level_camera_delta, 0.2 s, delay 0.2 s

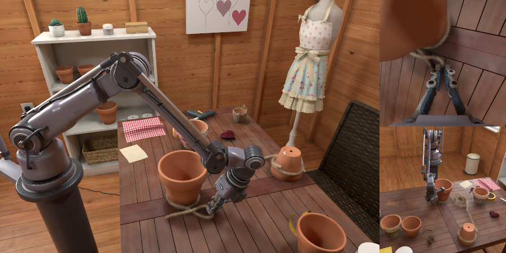R 72 612 533, -38 92 12, 83 28 49, 7. Camera 638, 0 51 86, 100 0 0

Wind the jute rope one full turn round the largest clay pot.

R500500499500500500519
